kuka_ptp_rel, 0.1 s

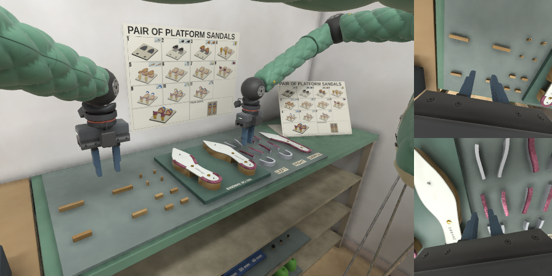R joints 93 42 -121 118 -103 64 -96, 629 -154 79, 0 0 -100, -10 -99 0, 23. L joints 91 62 -111 109 83 -71 37, 708 381 131, 0 0 -100, -19 -98 0, 34. Torso joints 788. Camera 172 620 441, 61 -70 -37, -75 -67 4

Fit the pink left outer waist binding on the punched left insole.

R: PTP_REL {A1 -0.28, A2 -0.01, A3 -0.44, A4 -0.26, A5 -0.42, A6 -0.58, A7 -0.38}
R: GRIP(23.5)
